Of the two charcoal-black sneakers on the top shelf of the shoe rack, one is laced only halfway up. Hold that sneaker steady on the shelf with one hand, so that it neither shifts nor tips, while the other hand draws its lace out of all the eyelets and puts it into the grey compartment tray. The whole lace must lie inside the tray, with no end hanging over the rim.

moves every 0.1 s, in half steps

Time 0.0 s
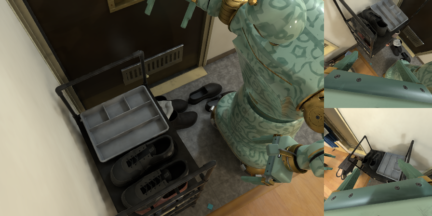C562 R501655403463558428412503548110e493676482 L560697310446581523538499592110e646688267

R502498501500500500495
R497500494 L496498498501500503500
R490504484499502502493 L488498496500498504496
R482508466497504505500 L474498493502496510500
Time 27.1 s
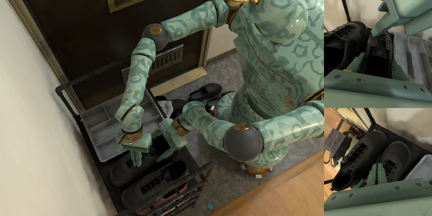C562 R477745320507586450404520522003e492688417 L486750333431560459449500586072e548667311

L504526502
hold
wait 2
R497496494502500501508
R498488486
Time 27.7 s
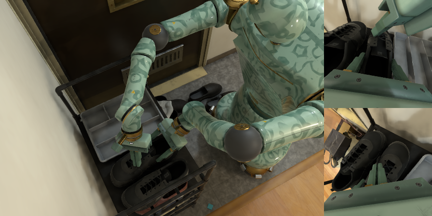C562 R477744320507586450405520522003e492688416 L486750333431560459449500586072e548666311

R502480465498500508508
R504476448494498515500
R505476433493498521500
R506478427492500525500
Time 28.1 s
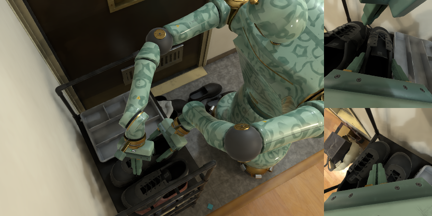C562 R478739309498585448403511521003e496685408 L486750333431559459449500586072e548666311

R505484437492500520500
R503488454494500515511
R499494475497500510500
R498500495498500504500
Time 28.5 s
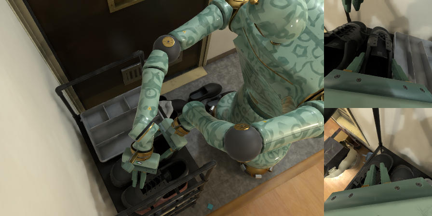C562 R479736299488582445402500521014e501684400 L486750333431559459449500586072e548666311

R493496514
R487488529
R481484549500500496500
R478486565502500492500e463476562
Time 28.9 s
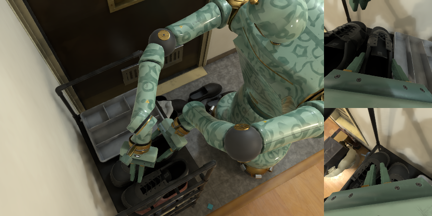C562 R477734306488582444402500521014e497681407 L486750333431559459449500586072e548667311

R476500573505500487500
R477514576507500481500
R477524578507500477500
R478524574507500477500
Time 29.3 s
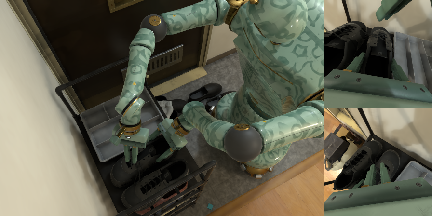C562 R472735322498585447403511521014e490681421 L486750333431559459449500586072e548667311

R482520561506500480500
R487514543505500487500
R493508523
hold
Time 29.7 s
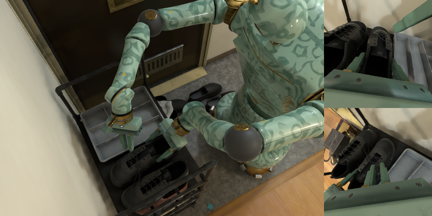C562 R469737332507586450404520522014e488682428 L486750333431559459449500586072e548667311

hold
hold
R510506476501500498500
R521512455
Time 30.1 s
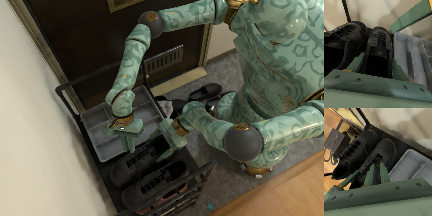C562 R471738329507586450405521522014e488683426 L486750333431559459449500586072e548667311

R527522448
R523530456500502500500
R513534471
R504532488
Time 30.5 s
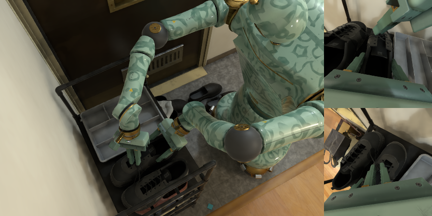C562 R475744321507587450405521523014e491686417 L486750333431559459449500586072e548667311

R498524499
R498512499
hold
hold
R498510499500500500495
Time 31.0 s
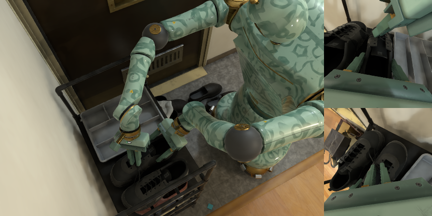C562 R475745321507586450405521523014e491688417 L486750333431559460449500586072e548667311

hold
hold
R494510499502500501497
hold
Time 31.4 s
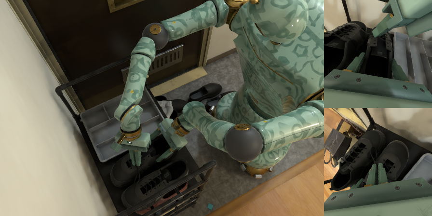C562 R476745321508586450405521522005e491688417 L486750333431559460449500586072e548667311

R491510500502500501497
hold
hold
R491510500501502503504
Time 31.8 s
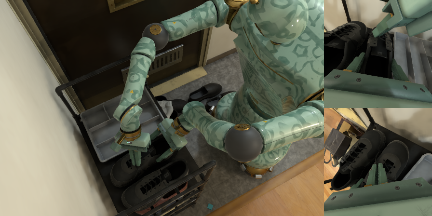C562 R476745321508586450405521522002e492688417 L486750333430559460449500586072e548667311

hold
R493512501500500500504
hold
R494506499502500501500
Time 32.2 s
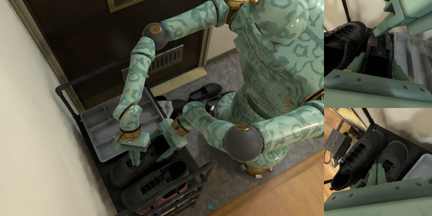C562 R476745321508586450405522522002e491688417 L486750333430559460449500586072e548667311

R494496495
R497474480498500504500
R500448466494502508500
R499436454489504512500
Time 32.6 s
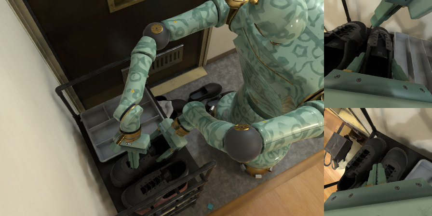C562 R476737316503585448404518523002e493684415 L486750333430559460449500586072e548667311

R500432444485502515500
R500432439485502517500
R500430439485504517500
R499430441485504517500
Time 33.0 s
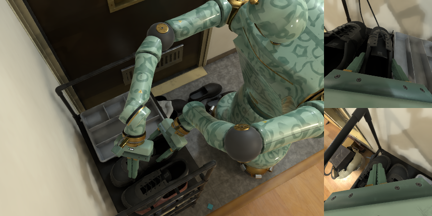C562 R476724304493579440403509523002e496678408 L486750333430559460449500586072e548667311

R499430441485504517500
R499442450485504515500
R499454459489502512512
R499476477495500506500
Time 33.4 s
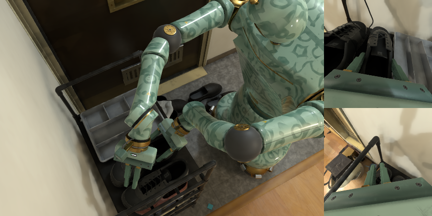C562 R477710293483572432403501525014e502673401 L486750333430559460449500586072e548667311

R497492492
R494502512
R489504530
R482510552501500498500
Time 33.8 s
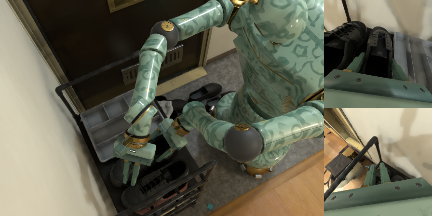C562 R475709297483571432403500525014e500672404 L486750333430559460449499586072e548667311

R478522569505500494500
R478542574508498488500
R481562567513496484500
R485572564516496481500
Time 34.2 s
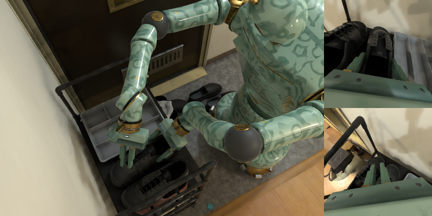C562 R471719312490577437403507524014e492674417 L486750333430559460449499586072e548667311

R485574564517496480500
R485572564517496480500
R485570564518496482500
R488560554515498485500
